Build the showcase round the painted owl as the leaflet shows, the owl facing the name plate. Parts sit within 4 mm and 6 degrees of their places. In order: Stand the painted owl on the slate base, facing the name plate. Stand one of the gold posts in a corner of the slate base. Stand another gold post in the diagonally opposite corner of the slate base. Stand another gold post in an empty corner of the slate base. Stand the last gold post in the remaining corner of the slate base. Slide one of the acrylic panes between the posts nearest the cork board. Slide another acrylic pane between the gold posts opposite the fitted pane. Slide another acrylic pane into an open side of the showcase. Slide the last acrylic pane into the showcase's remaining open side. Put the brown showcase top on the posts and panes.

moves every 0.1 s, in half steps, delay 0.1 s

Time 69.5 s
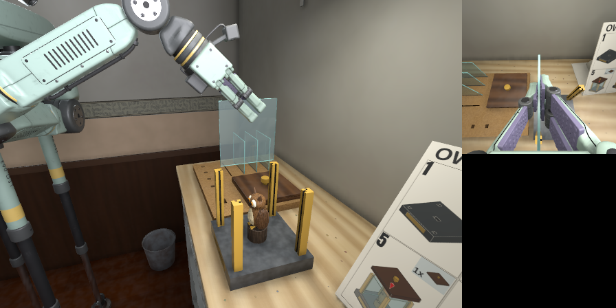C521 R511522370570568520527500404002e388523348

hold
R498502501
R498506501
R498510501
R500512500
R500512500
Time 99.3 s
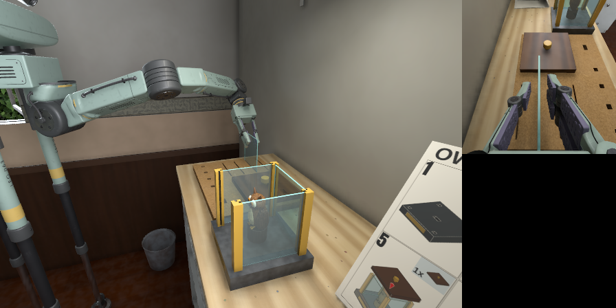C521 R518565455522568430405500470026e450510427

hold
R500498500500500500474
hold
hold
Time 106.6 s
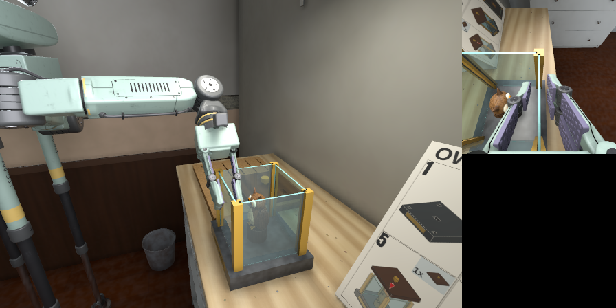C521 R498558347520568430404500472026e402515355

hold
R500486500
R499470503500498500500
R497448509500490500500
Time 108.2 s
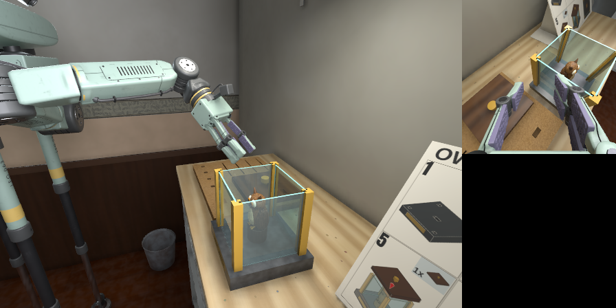C521 R507549386561568461446500416050e398512354

R545542568502460499500
R545542563502460499500
R547542561500462500500
R546542557500462500500
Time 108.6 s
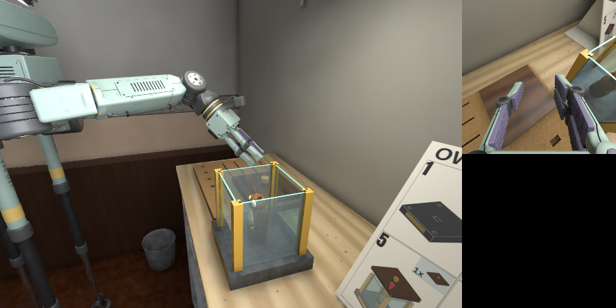C521 R517558399570569480473500404050e403519354

R541536550499466498500
R531528538501476497500
R521518525502486499500
R513510513
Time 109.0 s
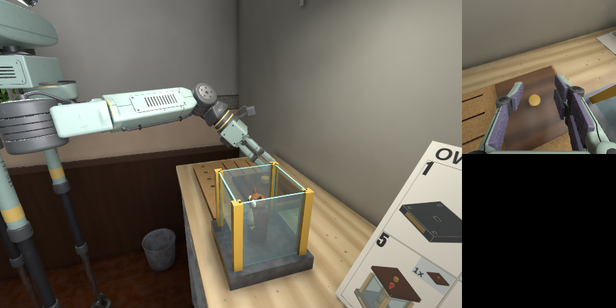C521 R525564409573568495493500400050e408525356

R505504503500498500500
hold
hold
R498512501
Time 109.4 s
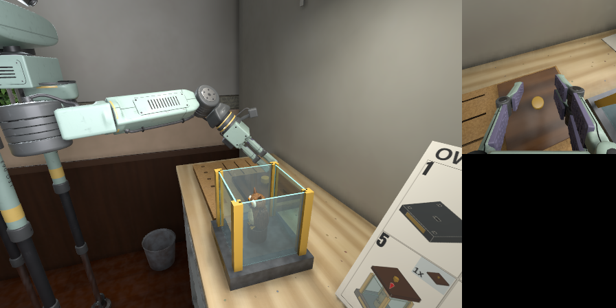C521 R526565410573568496495500400050e410527356

R499526503
R499548503
R499560503
R498556501e502526499
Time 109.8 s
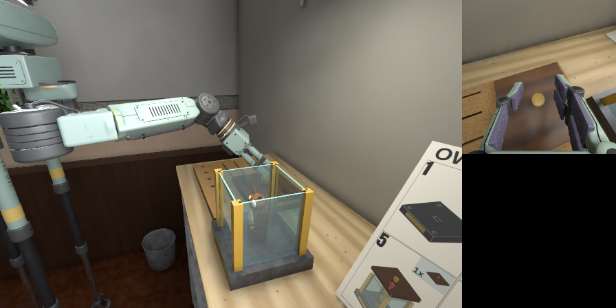C521 R525572410573568496495500400050e410529356

R498538501e497514497
R500518500
R500506500
hold
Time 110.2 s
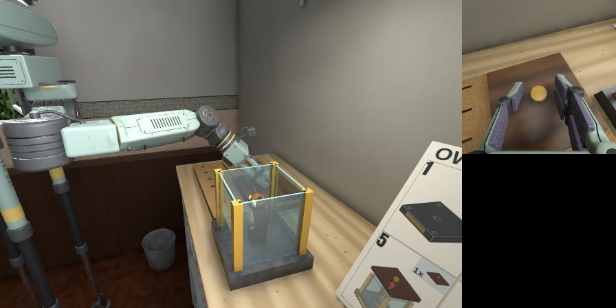C521 R525579410573568496495500400050e410533356

R500500500500500500462
R500500500
hold
hold
hold
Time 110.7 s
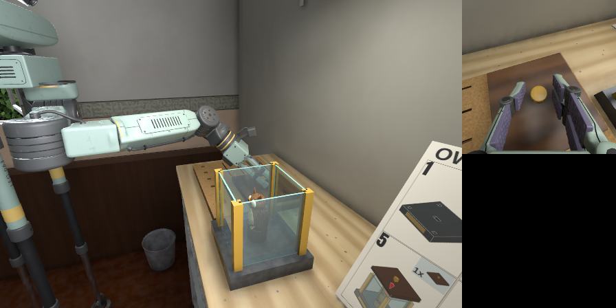C521 R525579410573568496495500400040e410533356

hold
hold
hold
hold
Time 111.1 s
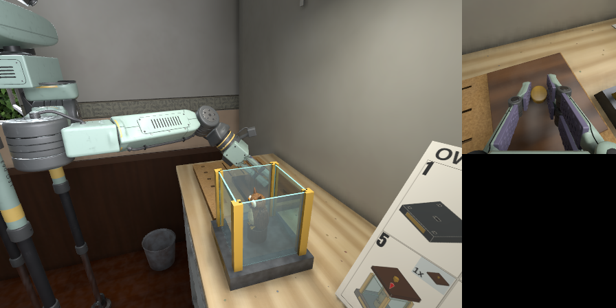C521 R525579410573568496495500400024e410533356

hold
R500488500
R499472498
R494446496
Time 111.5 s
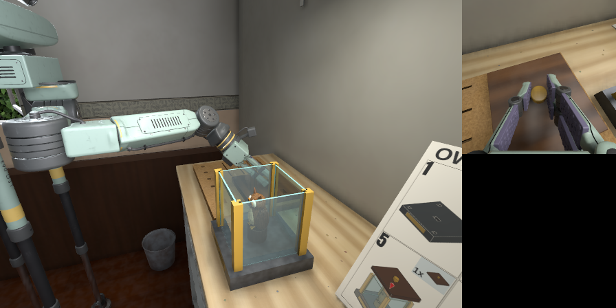C521 R525578410573568496495500400024e410532356

R488424489
R477410482
R469404474500502500500
R462404468
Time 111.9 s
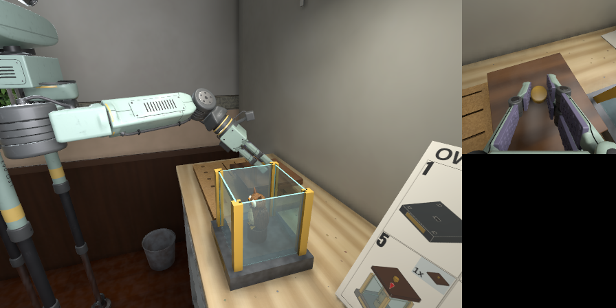C521 R523565408573568496495500400024e407526355

R460404467
R460416469500502500500
R466426471
R476446478e469470495
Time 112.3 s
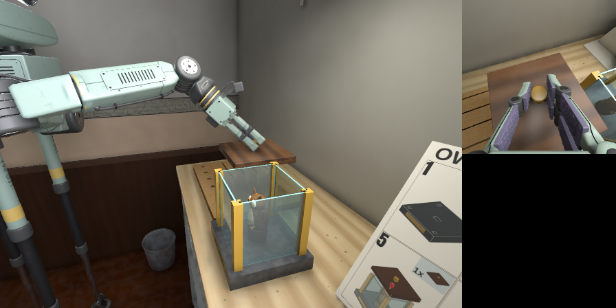C521 R514546402573568495493500400024e397517352

R485466486
R494484494
hold
hold
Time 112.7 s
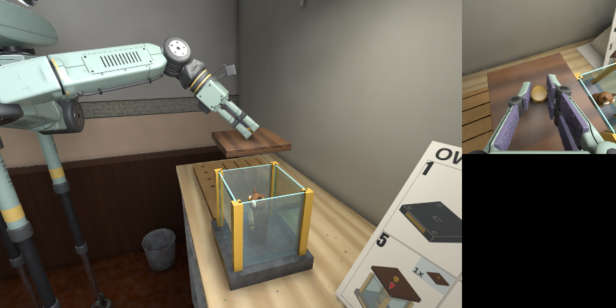C521 R511538398573568495493500400024e393512351

hold
R501498489
R500498475
R502496447
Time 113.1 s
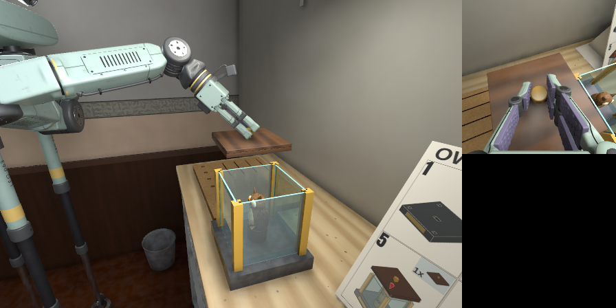C521 R511538397573568495493500400024e393513351

R504496427
R506496408
R507498399
R507498391
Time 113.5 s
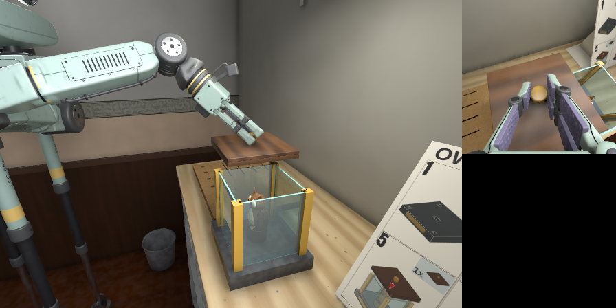C521 R512537381573569495493500400024e388516349

R504500396
R504504400
R505506417
R503508438
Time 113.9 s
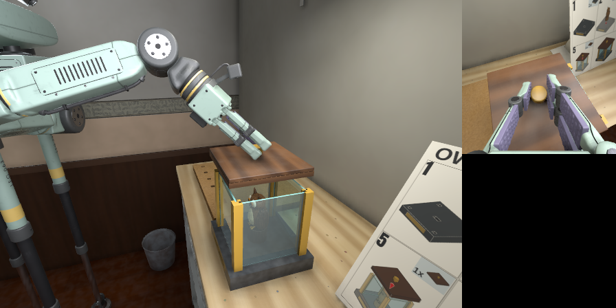C521 R512538360573568495493500400024e383521347

R503504463
R501502483
hold
hold
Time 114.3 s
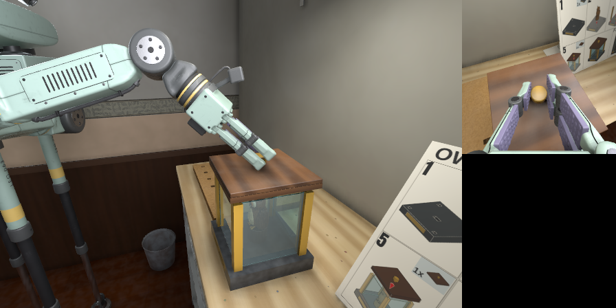C521 R513539353573568495493500400024e382523346

hold
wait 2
R500504500
R501508502
R501512502
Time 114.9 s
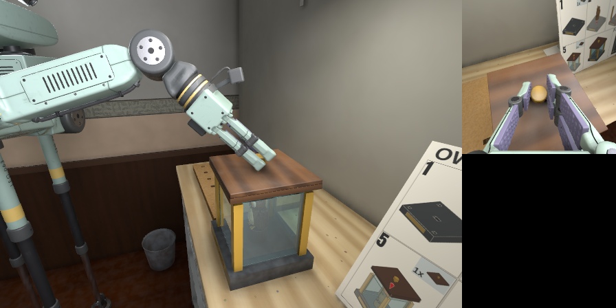C521 R513540353573568495493500400024e382523346

R498510501
R497510499
R500510500
R500512500
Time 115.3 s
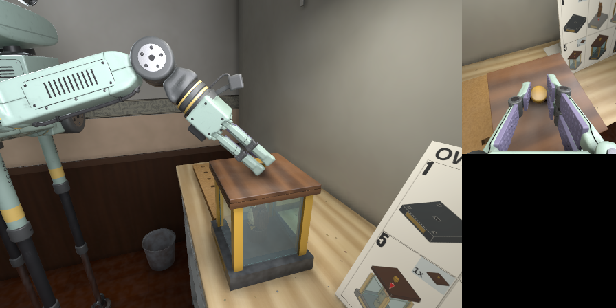C521 R513542353573568495493500400024e382524346

R500512500
hold
R500502500
hold
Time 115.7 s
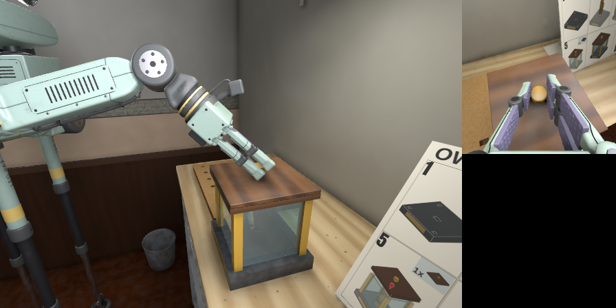C521 R513544353573568495493500400024e381526346

hold
R500500500500500500526
hold
hold
hold
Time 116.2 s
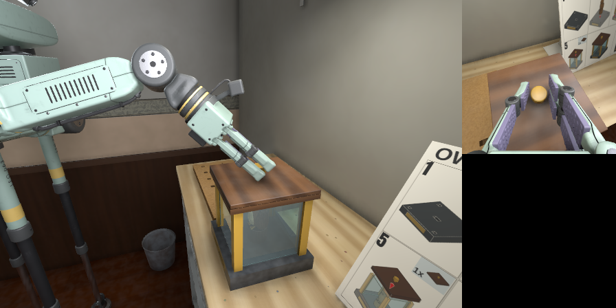C521 R513544353573568495493500400035e382526346

hold
hold
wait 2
R500490500
R498476501
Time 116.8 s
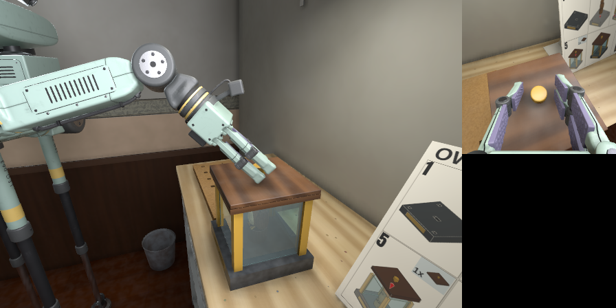C521 R513544353573568495493500400050e382525346

R492456502
R480442502500500500540
R452442501
R427454502
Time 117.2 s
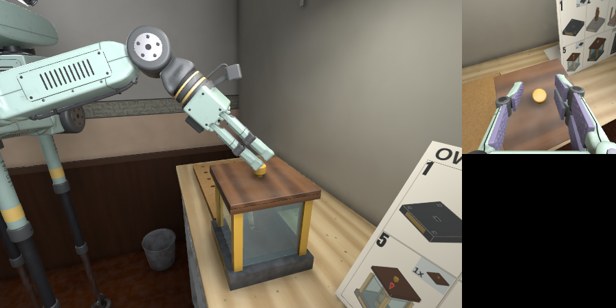C521 R511536354573568495493500400051e381522346

R409472504
R403490506
R405506505
R420510505
